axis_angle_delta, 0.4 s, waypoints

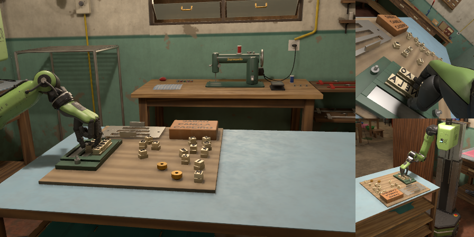R 426 -258 51, 1 -6 -100, 95 -30 3, 12, tips 14 28 125, 15 67 126, 7 44 71, -10 41 63. Base. Camera 572 -1284 407, 12 95 -27, 99 -14 -3

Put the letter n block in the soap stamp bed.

position: 0.1 0.0 1.2; rotation: -0.98 0.21 -0.04 0.5; gripper: 1.4; thumb: 0.0 0.0 0.0; index: -0.1 0.2 0.0; middle: 0.0 0.0 -0.1; ring: 0.0 0.0 0.0
base: 0.0 0.0 0.0
